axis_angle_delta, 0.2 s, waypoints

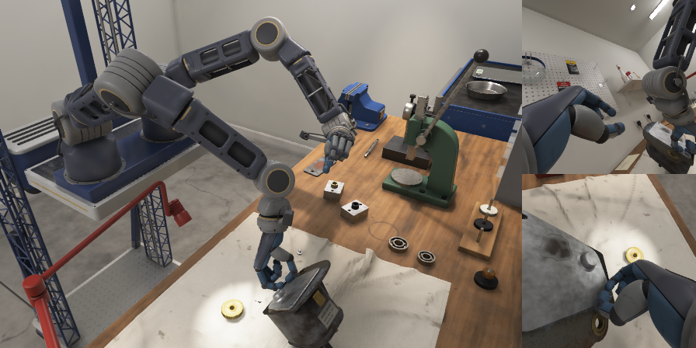R 839 -171 73, 71 2 -71, -54 -62 -57, 1, tips 16 30 89, 16 48 91, 5 38 58, -8 34 53. L 809 47 233, 19 -89 -41, -40 32 -86, 6, tips 13 -26 104, 13 -53 105, 5 -36 62, -8 -34 55. Camera 1123 -674 704, -48 70 -54, 83 56 -1

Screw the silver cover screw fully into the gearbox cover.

right position: 0.1 0.1 0.0; rotation: 0.42 -0.58 0.70 0.3; gripper: 0.7; thumb: -0.6 -0.3 0.1; index: 0.4 0.4 0.2; middle: 0.0 0.0 -0.1; ring: 0.0 0.0 0.0
left position: 0.0 0.0 0.0; gripper: 0.7; thumb: 0.0 0.0 0.0; index: 0.0 0.0 0.0; middle: 0.0 0.0 0.0; ring: 0.0 0.0 0.0
